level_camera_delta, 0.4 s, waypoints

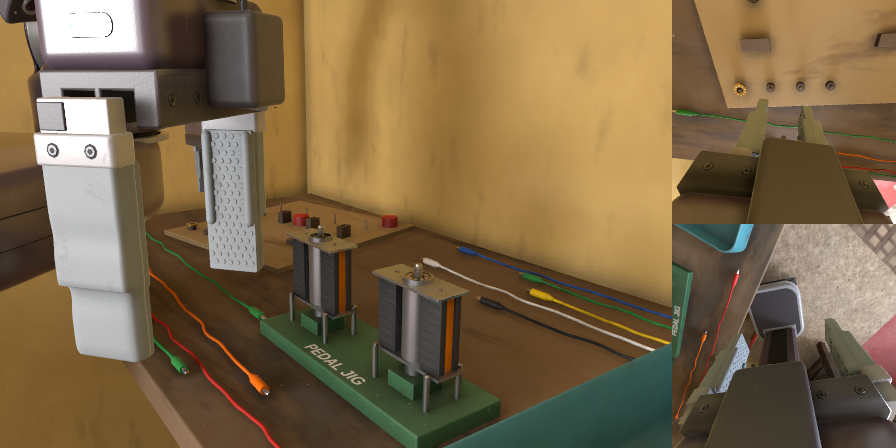R -70 93 257, 0 100 0, -29 0 -96, 94. L -225 203 1043, 1 100 -1, 55 -1 -83, 38. Base. Camera 304, 0 25 97, 100 1 0

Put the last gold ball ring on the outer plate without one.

R500500500500500500500 L449536551500500501500 B500501500
